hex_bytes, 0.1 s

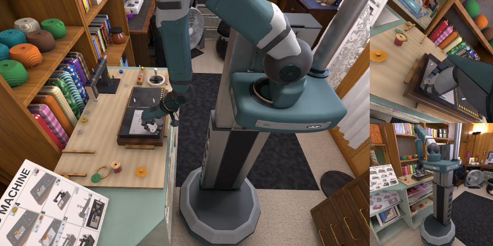R -116 642 526, -3 100 1, -98 -3 19, 11, tips 16 30 124, 15 67 125, 6 44 71. Base. Camera 1606, 2 75 66, 100 -2 0

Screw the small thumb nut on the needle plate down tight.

800800800800800800E107B581C7FF83E7E97FF800800800800800800
